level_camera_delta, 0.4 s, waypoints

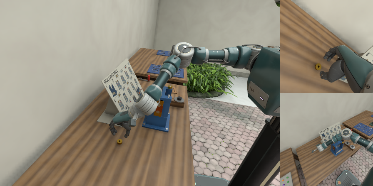R -52 540 550, 0 100 2, -94 -1 33, 42, tips 15 18 124, 24 75 126, 6 75 125, -10 40 66, -21 39 59. Base. Camera 1362, 4 49 87, 100 -8 0

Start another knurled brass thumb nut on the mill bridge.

R500546496500500500501t500500500i500499500r500500500l500500500 B500500500
